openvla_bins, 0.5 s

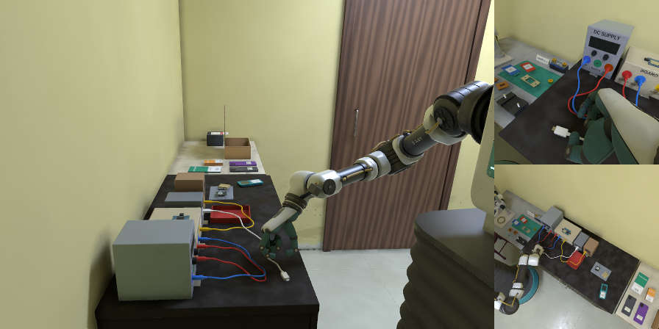R 90 251 879, 11 98 -17, -97 7 -24, 14, tips 17 27 106, 17 68 107, 6 43 74, -10 40 66, -22 39 60. Base. Camera 538, 1 -96 -30

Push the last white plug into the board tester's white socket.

129 133 128 127 124 129 38 128 128 128 128 128 128 128 128 128 128 128 128 128 128 128 128 128 128
